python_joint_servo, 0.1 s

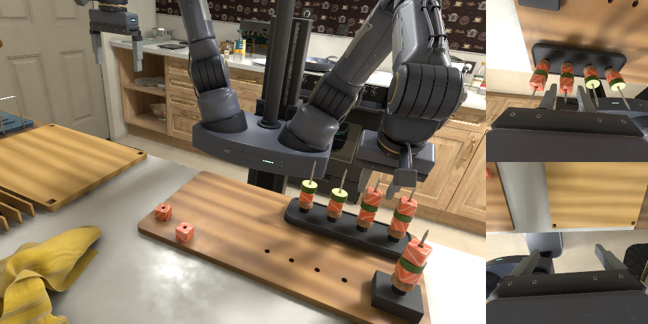R joints -18 -7 -23 103 -23 83 -2, 331 -339 262, 0 0 -100, 0 -100 0, 110. L joints 2 33 -10 80 -18 88 -5, 435 329 139, -40 1 -91, -3 -100 0, 39. Torso joints 522. Base. Camera 976 228 421, -85 -26 -46, -34 94 9
right.servo_j([-0.314, -0.126, -0.394, 1.791, -0.401, 1.449, -0.031])
right.gripper.move(0.110)
left.servo_j([0.043, 0.569, -0.171, 1.402, -0.319, 1.540, -0.088])
left.gripper.move(0.039)
torso.move(0.522)
base.move(0.000, 0.000, 0.000)

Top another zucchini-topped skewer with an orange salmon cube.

left.servo_j([0.028, 0.604, -0.179, 1.257, -0.262, 1.652, -0.007])
